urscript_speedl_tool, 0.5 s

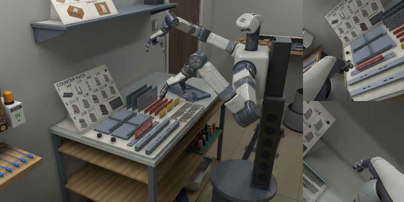R 18 460 1876, 0 100 0, -94 0 34, 96, tips 15 -12 123, 23 106 124, 6 106 125, -10 40 66, -21 39 60. L 103 544 1285, 0 100 0, 94 0 -34, 96, tips 15 12 123, 21 -106 124, 4 -106 125, -13 -107 122, -28 -104 102. Base. Camera 791, -1 40 92, 100 2 0

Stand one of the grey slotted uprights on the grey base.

speedl(in_tool([0.000, 0.000, 0.000, 0.00, 0.00, 0.00]), a=5) # right
rq_move(0) # right
set_thumb([0.000, 0.000, 0.000]) # right
set_index([0.000, 0.000, 0.000]) # right
set_middle([0.000, 0.000, 0.000]) # right
set_ring([0.000, 0.000, 0.000]) # right
set_little([0.000, 0.000, 0.000]) # right
speedl(in_tool([0.000, 0.000, 0.000, 0.00, 0.00, 0.00]), a=5) # left
rq_move(0) # left
set_thumb([0.000, 0.000, 0.000]) # left
set_index([0.000, 0.000, 0.000]) # left
set_middle([0.000, 0.000, 0.000]) # left
set_ring([0.000, 0.000, 0.000]) # left
set_little([0.000, 0.000, 0.000]) # left
set_base([0.022, 0.120, 0.569])
